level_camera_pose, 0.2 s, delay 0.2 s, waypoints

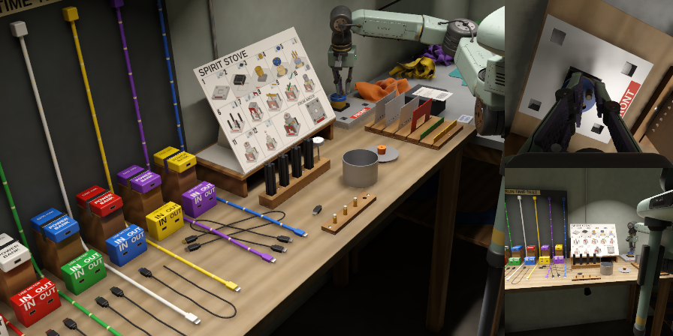R 248 753 1849, 5 98 16, 95 0 -30, 15. Base. Camera 1703, -4 49 87, 100 8 0
R562688712505598516595500470015 B500500500

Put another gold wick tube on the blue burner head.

R562683707505598517596500471015
